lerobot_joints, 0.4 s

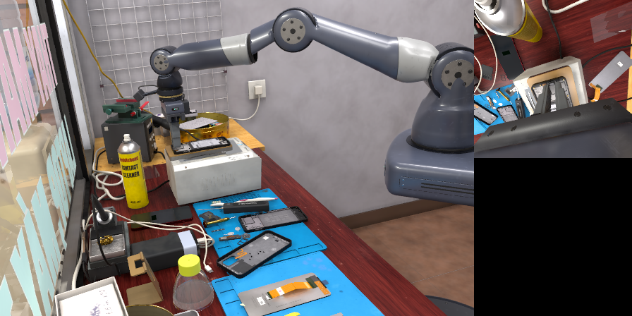R joints -15 78 17 0 84 -30, 720 182 158, 1 1 -100, 71 -70 0, 11. Torso joints 530. Camera 36 1056 517, 46 -81 -36, -88 -47 -7
{"j1.pos": -15.3, "j2.pos": 77.7, "j3.pos": 17.4, "j4.pos": 0.3, "j5.pos": 84.4, "j6.pos": -30.2, "grip.pos": 10, "t1.pos": 530.0}

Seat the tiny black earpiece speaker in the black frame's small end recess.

{"j1.pos": -15.3, "j2.pos": 78.2, "j3.pos": 17.6, "j4.pos": 0.3, "j5.pos": 83.7, "j6.pos": -30.2, "grip.pos": 8, "t1.pos": 530.0}
